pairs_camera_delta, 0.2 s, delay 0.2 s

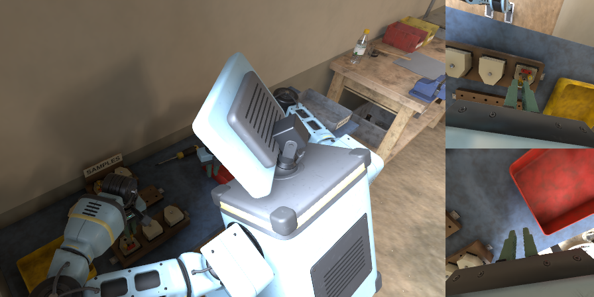R -39 90 1185, -7 73 68, 91 -22 34, 15. L -287 256 974, -7 73 68, -74 42 -53, 10. Base. Camera 973, 7 -73 -68

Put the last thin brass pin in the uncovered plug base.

R: position x=+0 y=+0 z=+0 | L: position x=+0 y=+3 z=+2 rotation rx=+0.0 ry=+0.1 rz=-0.1 grip=-10 | base forward=+0 left=+0 turn_left=+0.0
